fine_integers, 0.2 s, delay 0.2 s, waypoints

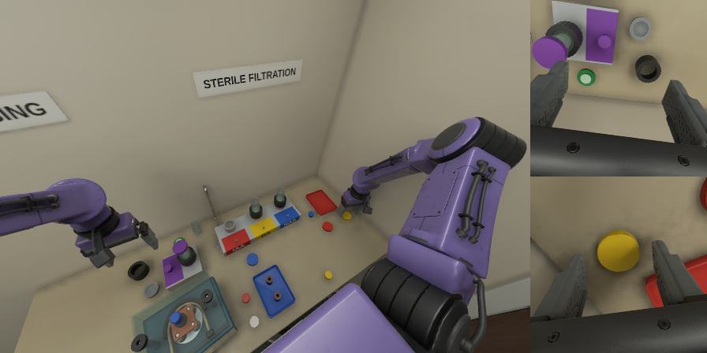R 341 -595 36, 0 1 -100, 36 93 1, 64. L 471 160 233, 0 0 -100, 7 100 0, 94. Base. Camera 122 -42 695, 63 -36 -69, -50 -87 0
34052,-59535,3559,5789,30876,125,6401,47066,16038,23272,-1159,-31388,-24,9400,0,0,0

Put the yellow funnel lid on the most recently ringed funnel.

34049,-59539,1528,5867,30856,133,6401,47016,16044,23269,-1158,-31386,-19,9400,0,1,1
